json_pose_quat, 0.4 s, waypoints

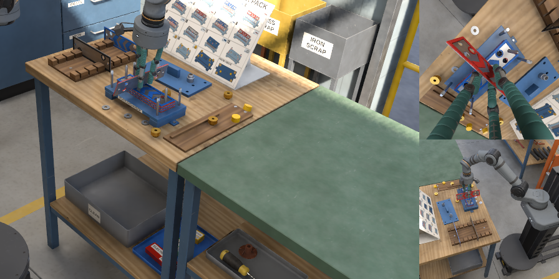R 496 -334 947, 0 15 -99, 0 99 15, 30. Base. Camera -554 -1477 1812, 64 52 -57, 68 -73 10
{"arm": {"position": [0.496, -0.334, 0.947], "rotation": [0.000, 0.003, -0.997, -0.073], "gripper": 0.030}, "base": [0.000, 0.000, 0.000]}

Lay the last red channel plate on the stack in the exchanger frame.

{"arm": {"position": [0.496, -0.336, 0.931], "rotation": [0.003, 0.002, -1.000, 0.000], "gripper": 0.041}}
